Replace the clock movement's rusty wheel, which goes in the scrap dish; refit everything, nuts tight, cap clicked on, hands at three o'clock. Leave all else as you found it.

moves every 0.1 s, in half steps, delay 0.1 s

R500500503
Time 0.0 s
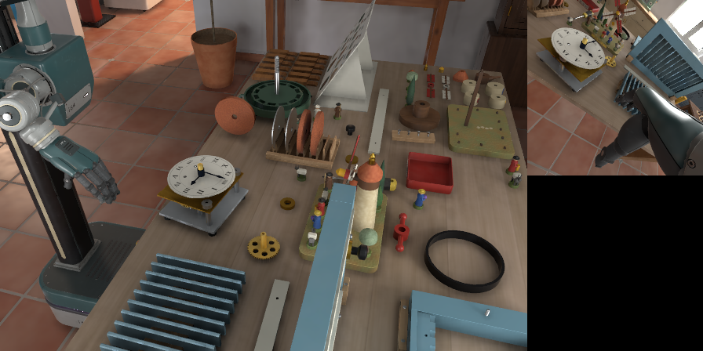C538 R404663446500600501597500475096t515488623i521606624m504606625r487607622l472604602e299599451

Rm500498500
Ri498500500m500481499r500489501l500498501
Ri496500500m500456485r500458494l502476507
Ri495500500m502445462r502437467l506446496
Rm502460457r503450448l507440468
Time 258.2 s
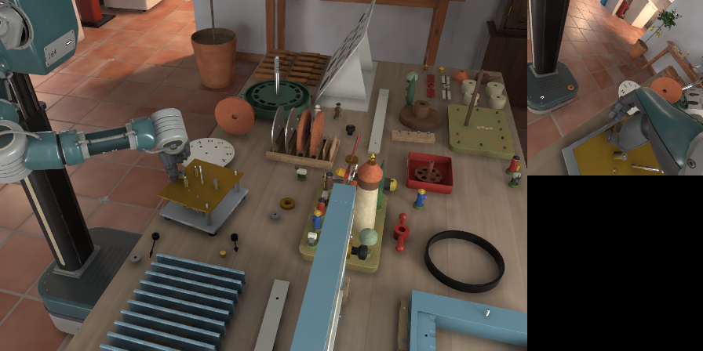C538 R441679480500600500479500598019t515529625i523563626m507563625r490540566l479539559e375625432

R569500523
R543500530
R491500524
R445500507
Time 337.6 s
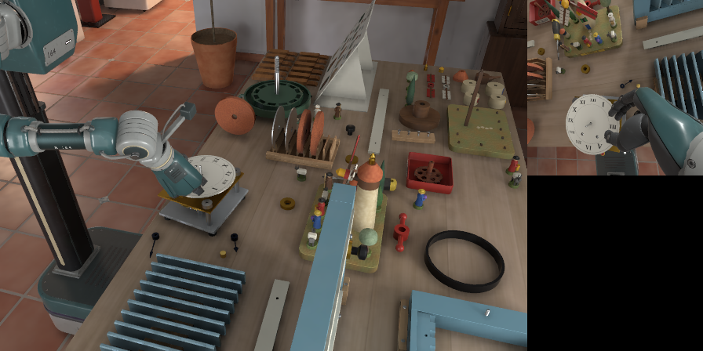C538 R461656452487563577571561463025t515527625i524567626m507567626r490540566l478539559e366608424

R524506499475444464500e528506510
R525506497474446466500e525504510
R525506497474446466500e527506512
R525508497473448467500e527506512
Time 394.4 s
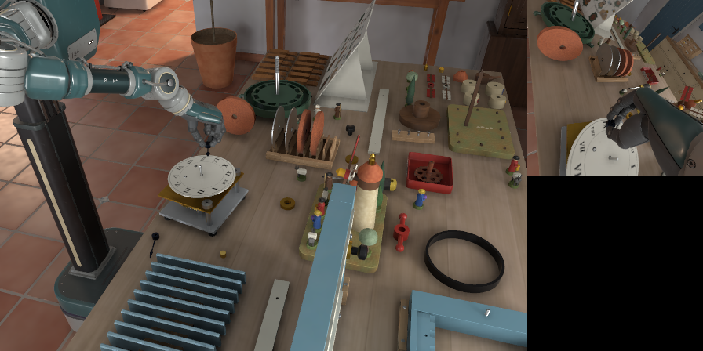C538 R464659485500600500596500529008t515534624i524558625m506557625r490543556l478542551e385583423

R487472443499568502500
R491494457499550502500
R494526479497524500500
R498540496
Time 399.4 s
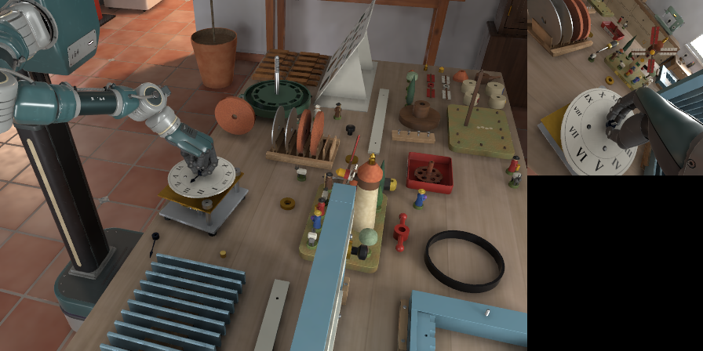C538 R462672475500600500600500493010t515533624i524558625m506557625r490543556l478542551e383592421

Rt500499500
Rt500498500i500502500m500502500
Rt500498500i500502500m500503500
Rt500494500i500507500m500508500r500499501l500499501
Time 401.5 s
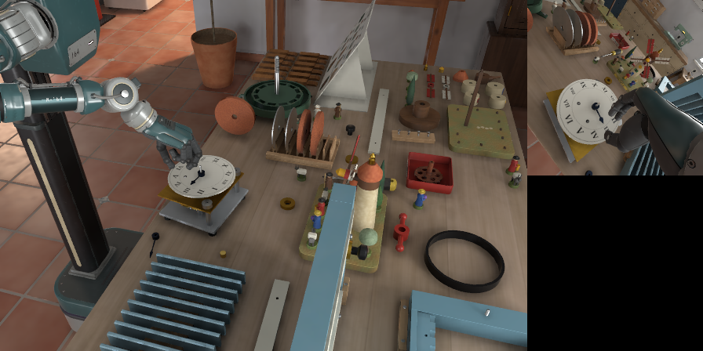C538 R447659461500600500598500518026t515526624i524567625m507567625r490540566l479539560e353592417

R428526433499460502500
R436558442499464502500
R455586458499474502500
R477604478
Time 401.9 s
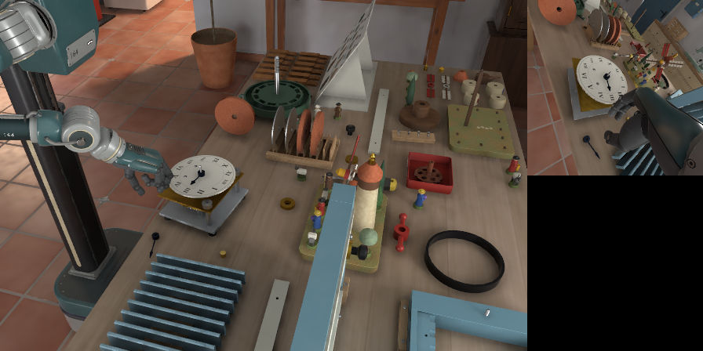C538 R434671448500600500591500542026t515526624i524567625m507567625r490540566l479539560e337598420

R491602495497496500500
R497588503
R499566504e534506497
R497544503e523508498
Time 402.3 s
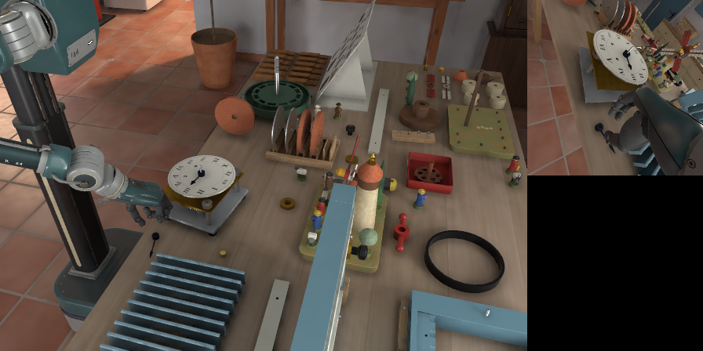C538 R433690447499600500590501543026t515526624i524567625m507567625r490540566l479539560e345598418

R497522503e510504500
Re504500501
hold
hold
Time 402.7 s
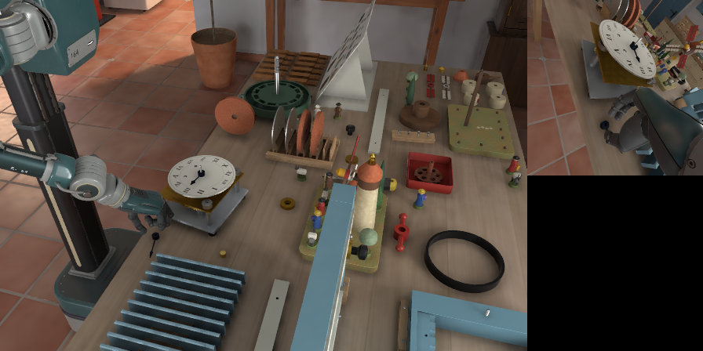C538 R433693447500600500590500543026t515526624i524567625m507567625r490540566l479539560e347599418

R500502503
R502514504
R501528506t500503500i500497500m500498500e517510501
R501534506501500498500t500505500i500495500m500495500e516514500
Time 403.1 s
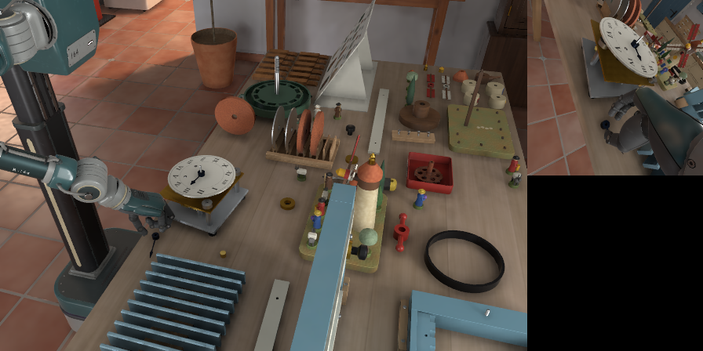C538 R434697448500600500590500543023t515528624i524565625m507566625r490540566l479539560e349600418

R499532504t500505500i500495500
R499518504t500505500i499495500m500495500
Rt500505500i500495500m500495500
Ri500495500m500495500
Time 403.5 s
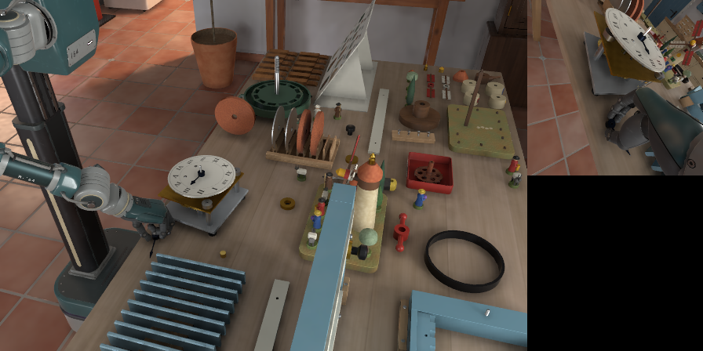C538 R434700448500600500590500543013t515531625i524559626m507559625r490540566l479539560e351601418

Rt500506500i500494500m500495500
Rt500502500i500499500m500495500
Rt500505498i499498499m499499499
Rt501509497i499496498m499498498r500500499l500501499
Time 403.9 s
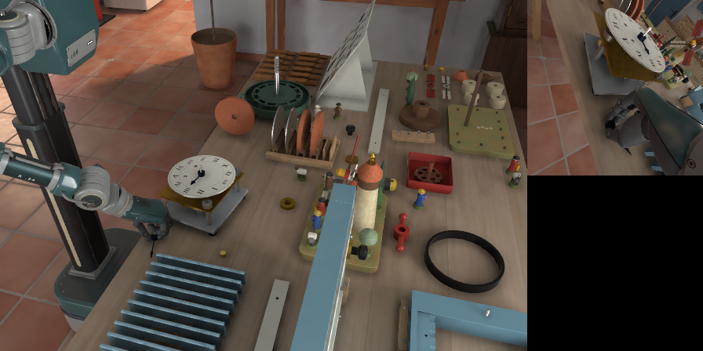C538 R434700448500600500590500543011t515530625i524557626m507556626r490540566l479539560e351601418

Rt501514496i499494498m499497498r500500497l500500497
Rt501515496i499494498m500496498l501500497
Rr500500497l501500497
Rr500500497l501501497
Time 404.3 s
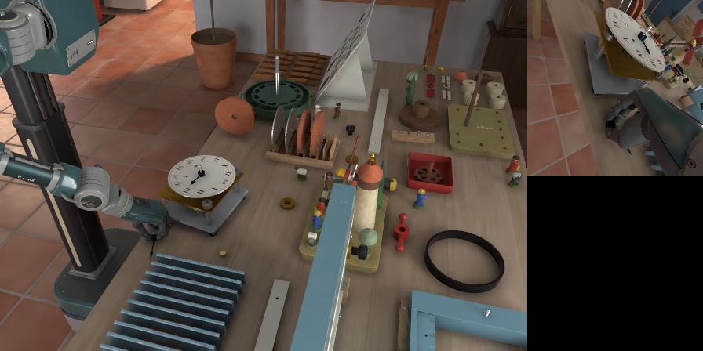C538 R434700448500600500590500543009t515532625i524556625m506556625r490540563l479539557e351601418

Rr500500497
Rr500500497l500500498
R499504504r500500497l500500498
R499490504
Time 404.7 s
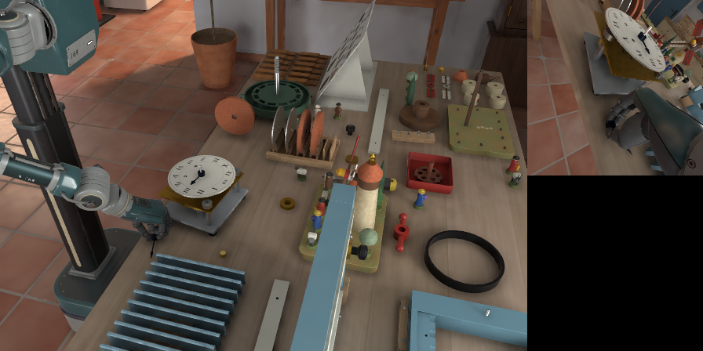C538 R434700448500600500590500543009t515533625i524556625m506556625r490540559l479540553e351601418

R501472506r500501497l500501498
R501458506
R499452507500498500500
R501450508500496500500i498493497r499501499l500501499
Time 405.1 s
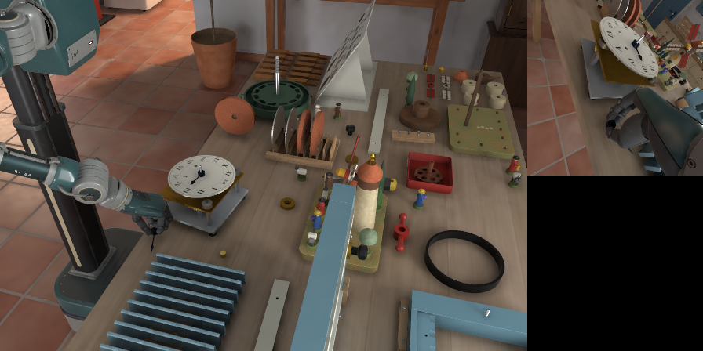C538 R434693448500600500590500544009t515533624i524557626m506557625r491541557l479540552e346600418

R502452510500494500500
R505454509500494500500
R508454512500492500500i498493498r500502499l500501500
R510456513500488500500
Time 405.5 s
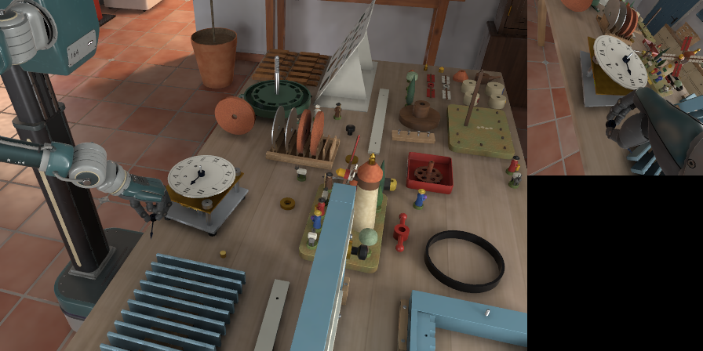C538 R435683449500600500588500548009t515533624i524557625m506557625r490542556l478542551e343599418

R513454516500486500500
R518450522500480500500
R526446529500472500500
R543438543500454500500
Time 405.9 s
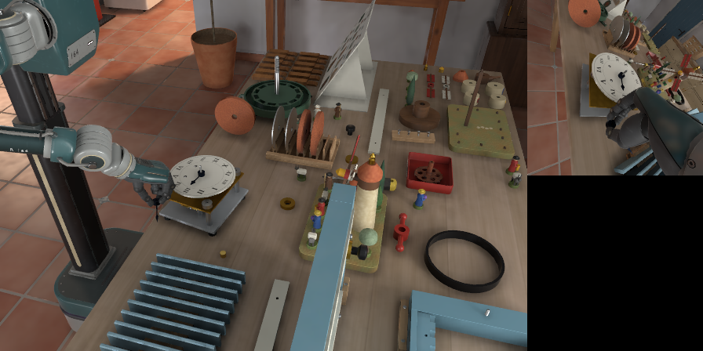C538 R439672453500600500579500561009t515533624i524557626m506557625r490543556l478542551e346598418

R560434559500436500500e598486495
R571438568500426500500
R571446571500422500500
R564456568500426500500
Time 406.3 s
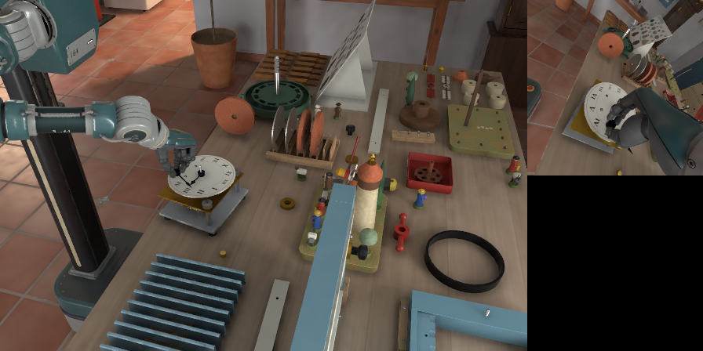C538 R454659466500600500538500593009t515533624i524557626m506557625r490543556l478542551e371595418

R556468558501436498500
R534502538500460500500
R512534517500484500500e537502512
R500542503e515502504
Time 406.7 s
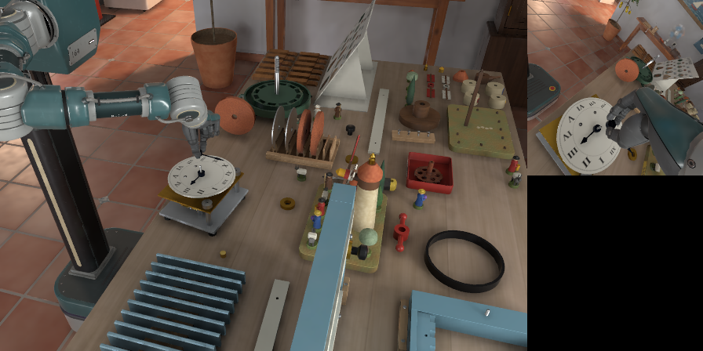C538 R462660475500600501506499600009t515533624i524557626m506557625r490543556l478542551e388595423

R497530500
R499516502
hold
hold
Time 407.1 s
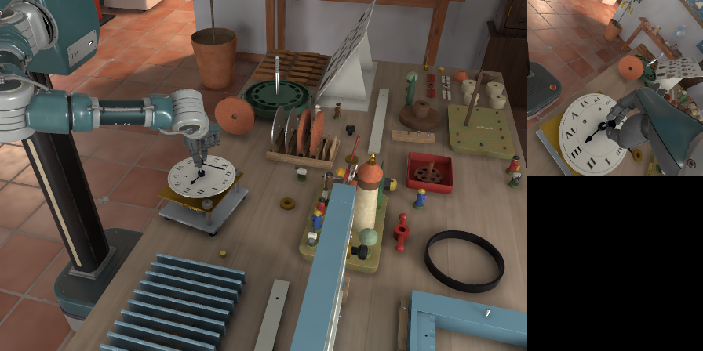C538 R462663475500600501507499600009t515533624i524557626m506557625r490543556l478542551e389596423

hold
R497500503
R496502505
R495504509
R497506510
R498508506
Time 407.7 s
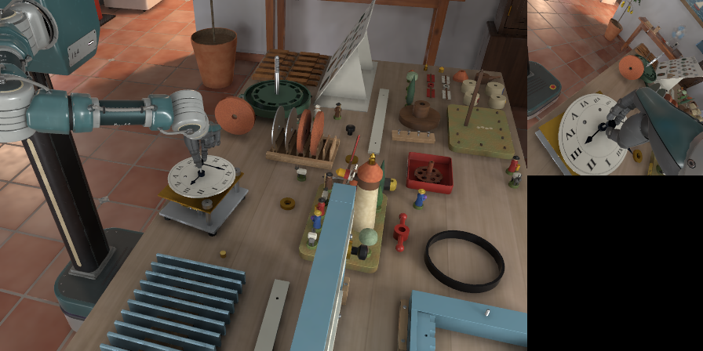C538 R462664476500600501507499600009t515533624i524557626m506557625r490543556l478542551e389597423

R497508503
R497508503
R497508503
R499498502
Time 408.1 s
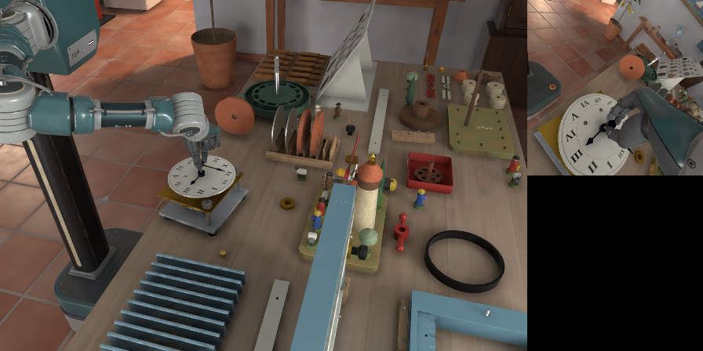C538 R461665476500600501507499600009t514533624i524557626m506557625r490543556l478542551e389597424

hold
hold
hold
hold
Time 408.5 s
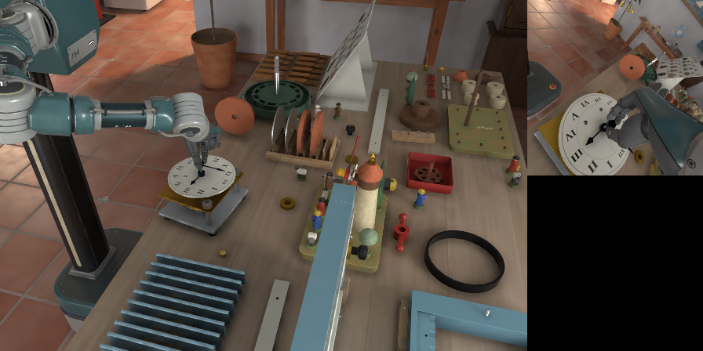C538 R462665476500600501507499600009t514533624i524557626m506557625r490543556l478542551e389597424

hold
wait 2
R502500504
R505500504
R503500505
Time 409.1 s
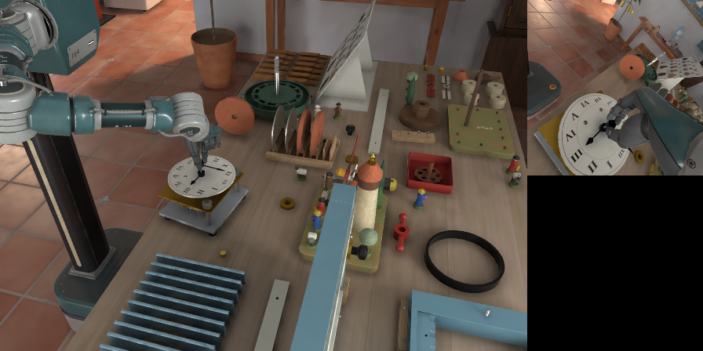C538 R462665476500600501507499600009t514533624i524557626m506557625r490543556l478542551e390598424

R501500508
R498500509
R494500508
R491500505
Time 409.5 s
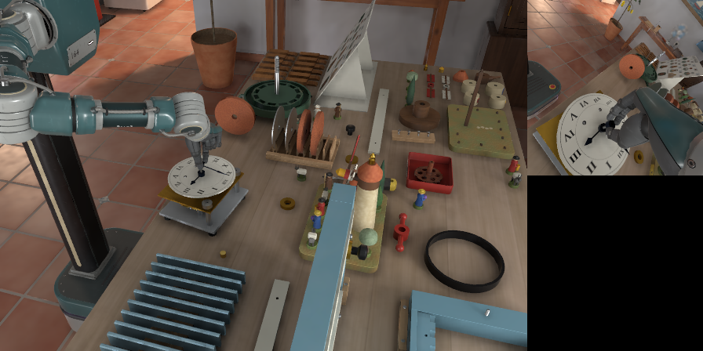C538 R462665476500600500507500600009t514533624i524557626m506557625r490543556l478542551e390598424

R492500504
R494500501
R498500499
R501500498
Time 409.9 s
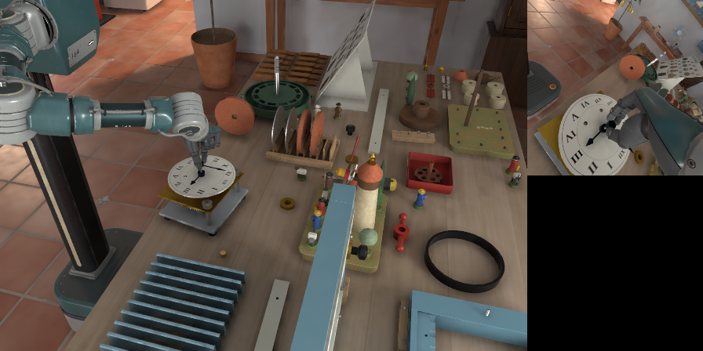C538 R461665476500600501507499600009t514533624i524556626m506557625r490543556l478542551e389598423

R503500500
R503500503
R503500505
R501500506
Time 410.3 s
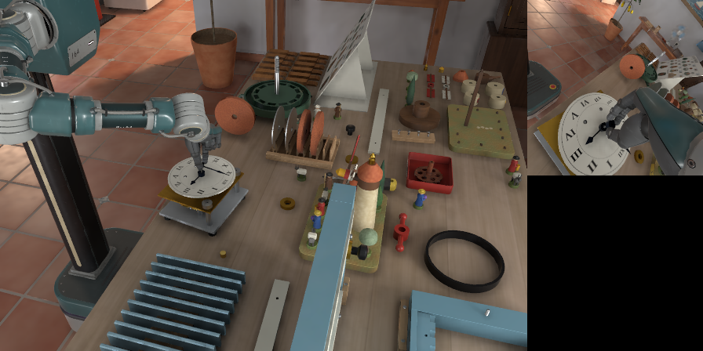C538 R462666476500600501507499600009t514533624i524557626m506557625r490543556l478542551e390598424

R496502505
R493506505t502510497m500498499
R495508503
Rt503511497i499492497
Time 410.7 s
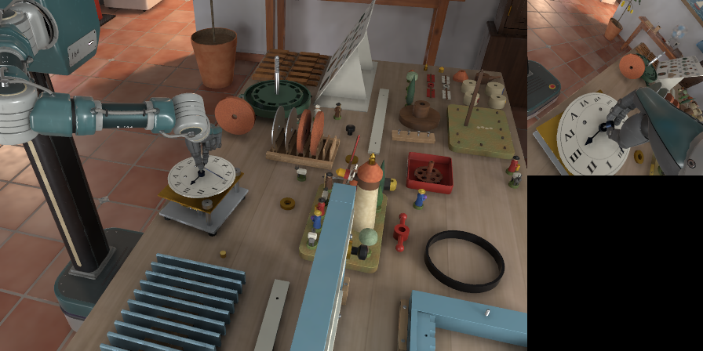C538 R462666476501600501507499600008t513534624i524556626m506556624r490543556l478542551e390598424

R497498503500500500500
Rt504512497
R497500503m500497499
hold
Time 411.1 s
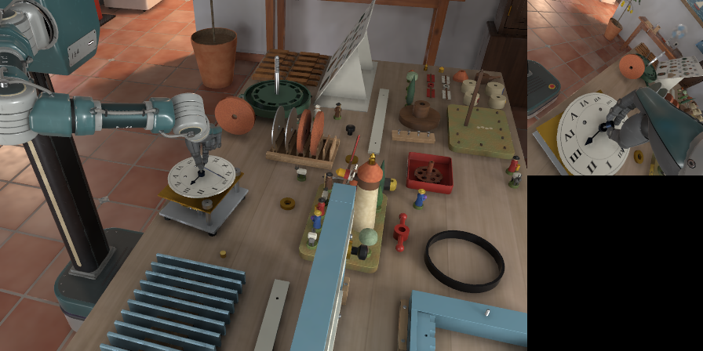C538 R462666476501600501507499600007t513534624i524556625m506556624r490543556l478542551e390598424

hold
hold
R496494505499500502500
R496488505
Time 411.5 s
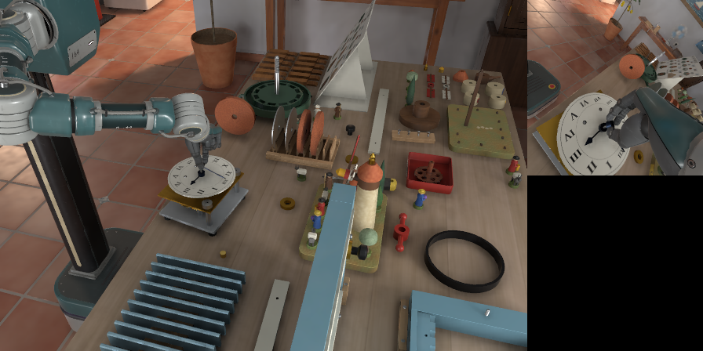C538 R462666476501600501507499600007t513534624i524556625m506556625r490543556l478542551e390598424

R497488503t505511497
hold
hold
Rt504509497m500497499
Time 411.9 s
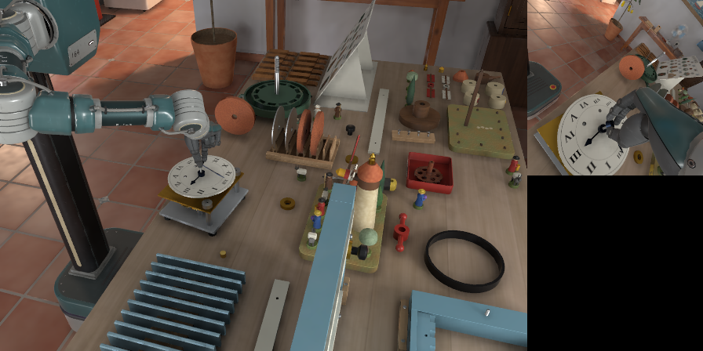C538 R462664476500600500507500600007t514534624i525556625m506556625r490543556l478542551e389597424

Rt504507498i498494498m500498500
R499502504
R499506507499500502500t503508498
R501508506i498493497m500499499
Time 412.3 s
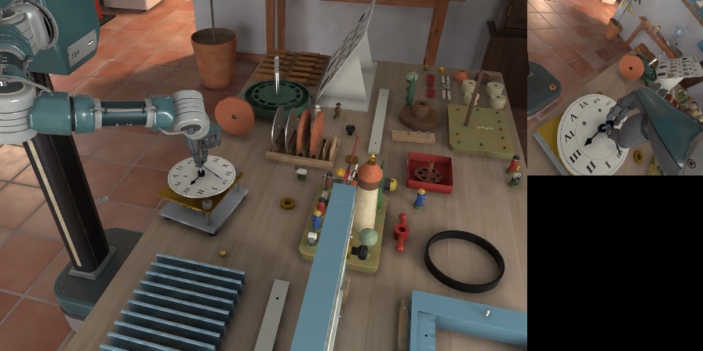C538 R462664476500600500507500600007t515534624i524557626m506556625r490543556l478542551e390598424

R499512504
R497496500t503509498i498492497m500498499
hold
hold
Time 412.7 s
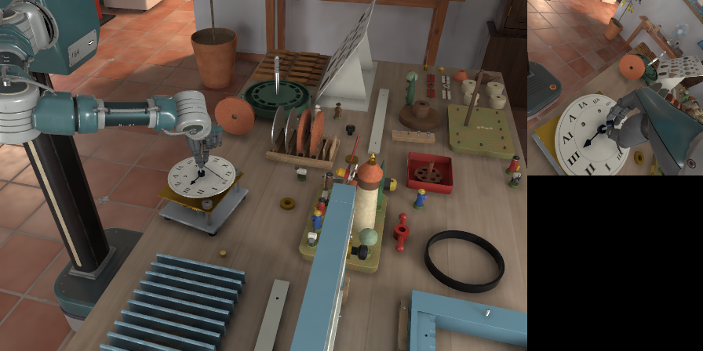C538 R462665476499600500507500600008t515534625i524557625m506556625r490543556l478542551e390598424

hold
hold
hold
R500500503t502508498i498493498m500499499
R503500503501498498500
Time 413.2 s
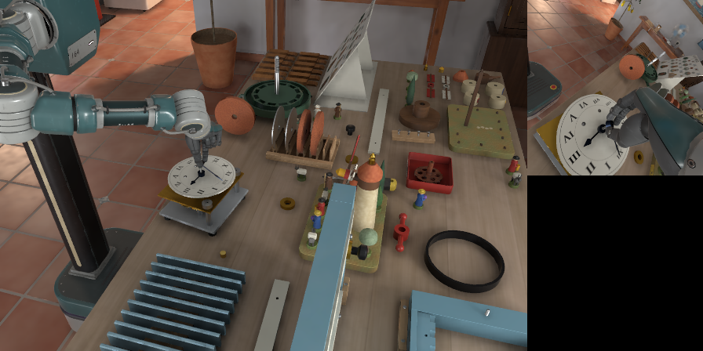C538 R462665476499600500507500600008t515534625i524557626m506556625r490543556l478542551e390598424

R505500504
R502500507
R496500507
R492498506
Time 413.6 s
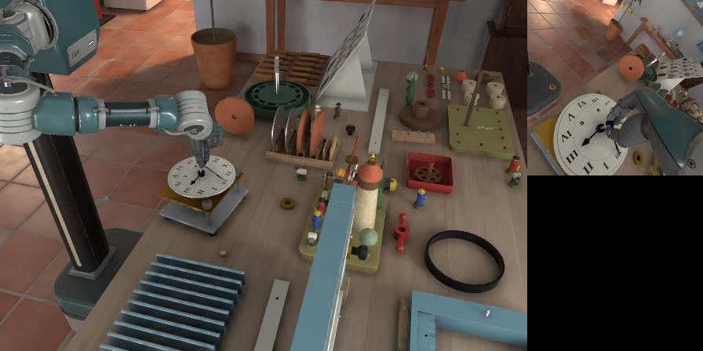C538 R463665477500600501506499600008t515534625i523557626m507556625r490543556l478542551e391598424

R492498504
R493500499
R495500496
R498500496
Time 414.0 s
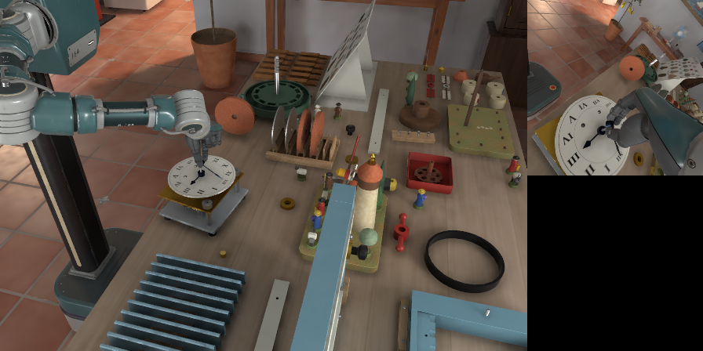C538 R462665477500600501506499600008t515534625i523557626m507557625r490543556l478542551e390598424

R500500497m500497499
R501502498t502510497i499492497m499496499
R503502500t502511496m499496498
R505500504t502509497
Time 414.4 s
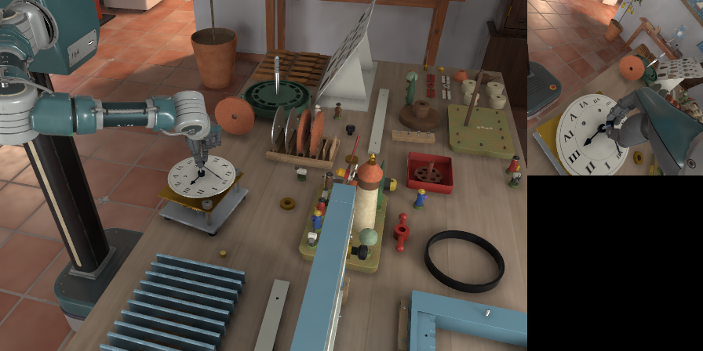C538 R462665476500600501506499600007t515534625i524556626m506556625r490543556l478542551e390598424

R502498507t502507498i498493497m500498499
R496498507
R493502505i498494498m500499500
R495506503
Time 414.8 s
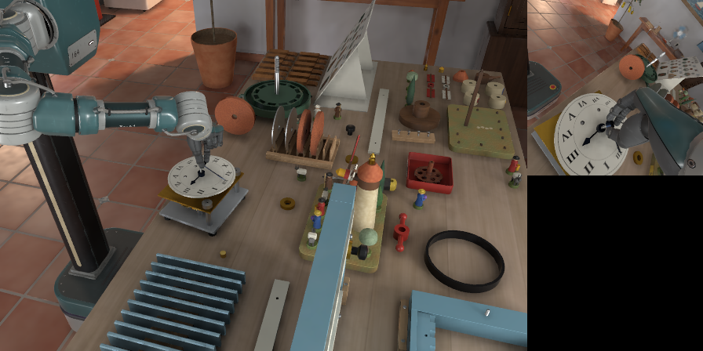C538 R463665476500600501506499600007t514534624i524556625m506556625r490543556l478542551e390599424

R496510502
R499512502t503509498i499493497m500498499
R497510500t504510498i499492497m500496498
Ri498491497
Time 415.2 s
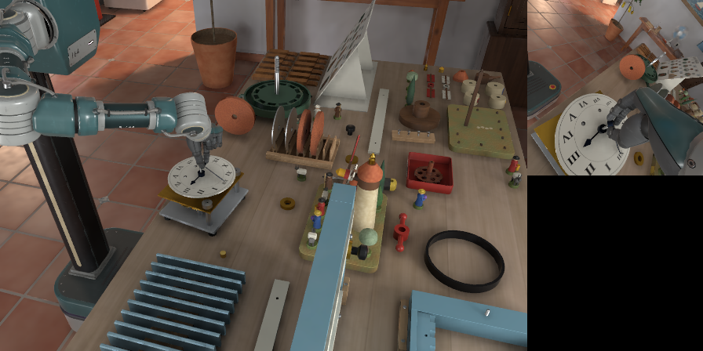C538 R463666477500600501506499600007t513535624i524557625m506557626r490543556l478542551e391599424

Rm500495497
Rm500494497
R496508502t505508498
R499518502
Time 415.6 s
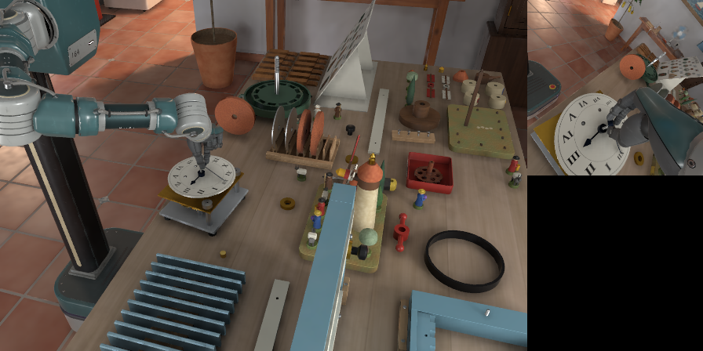C538 R463666477500600501506499600006t513536624i524557626m506557626r490543556l478542551e391599424

R499522502t503505499i499494498m500496498
R497518500t500501500i500499500m500499500
Rt500499500i500501500m500501500
Rt500498500m500501500
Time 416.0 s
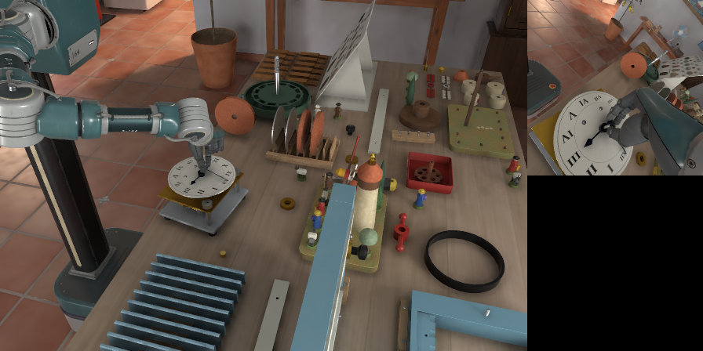C538 R463670477500600501506499600008t512535624i524559626m506558626r490543556l478542551e391601424

Rt501497500i499501499m500502499
Rt501497500i499501499m500502499
Rt501493500i500508499m500507499r500498502l500499502
Rt501494500i500510499m500509499r500499504l500499503
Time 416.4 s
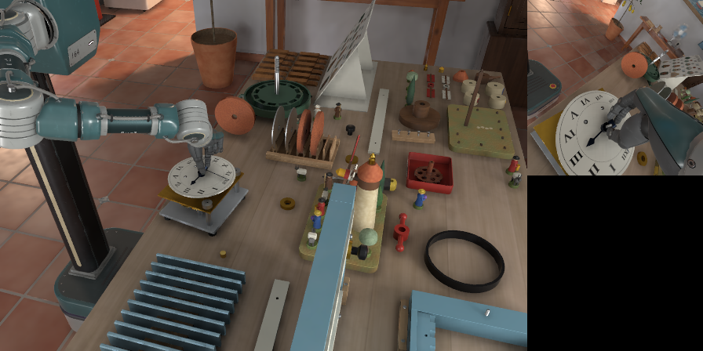C538 R463670477500600501506499600014t513532624i523561626m506561626r490543556l478542551e391601424

Rt502495500i500506500m500506500r500498507l501498505
Rm501501500l500499503
Ri500499500r500500503l501498503
Ri500499500r500500502l501498503
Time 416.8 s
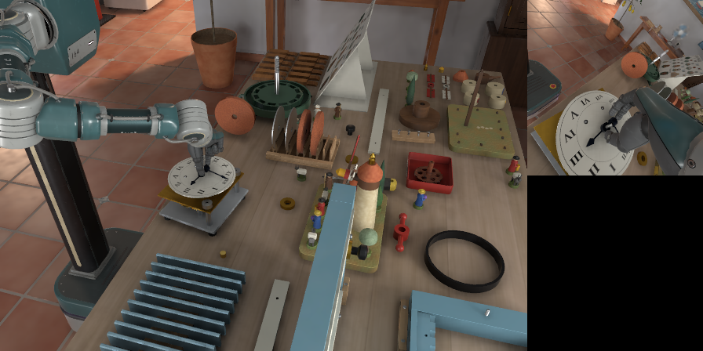C538 R463670477500600501506499600027t515526624i524568625m506568625r490541563l478540556e391601424

Rr500500502l501499503
hold
Rr500500502
Rr500499501l500500501
R497488503r500499501
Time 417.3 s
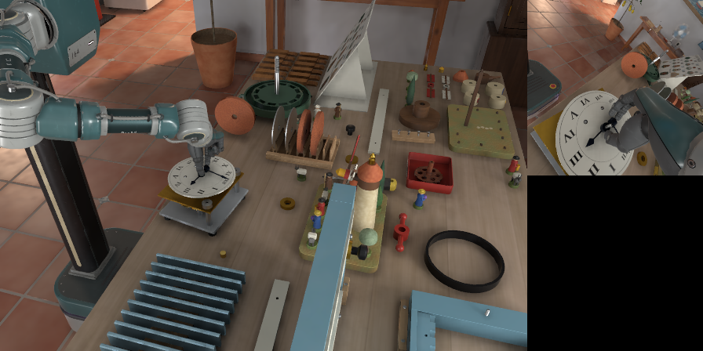C538 R463670477500600501506499600026t515526624i524567625m507567625r490541565l479539559e391601424

R497470503
R499458502e497478497
R499458502
R500470503
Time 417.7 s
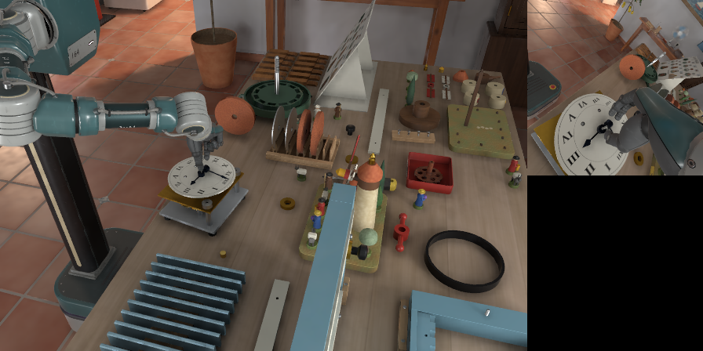C538 R463662477500600500506500600026t515526624i524567625m507567625r490540566l479539560e390597424

R499486504
hold
hold
hold
Rt500495501i500507501m499495497
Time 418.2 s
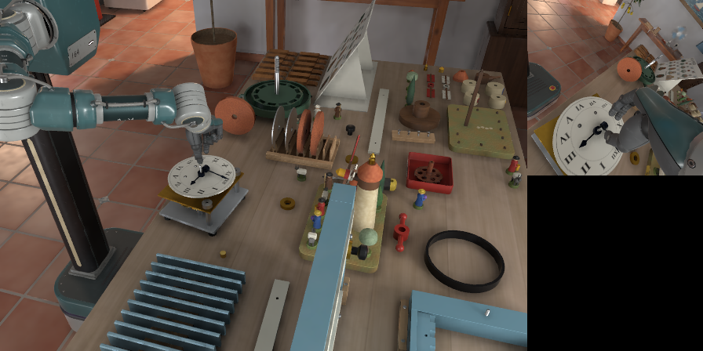C538 R463661477500600501506499600026t515526624i524567625m507567625r490540566l479539560e390596424

Rt500483502i498520502m498483485
Rt500471501i495530501m499476465
Rt500469498i495529497m501482461
Rt500478497i493518496m501494471
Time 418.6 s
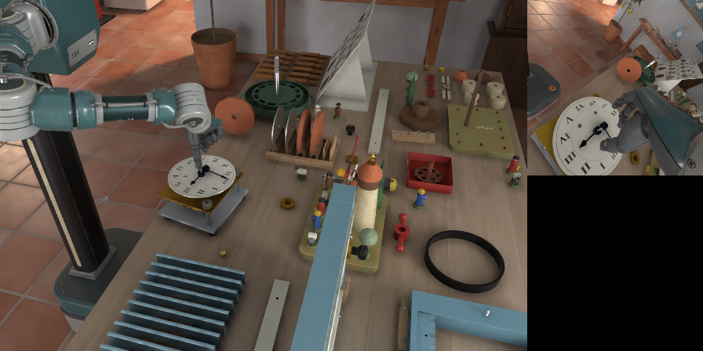C538 R463661477500600501506499600057t515498626i519598626m505543591r490540566l479539560e390596424

Ri496507497
Rm500500495
Rm500501495
hold
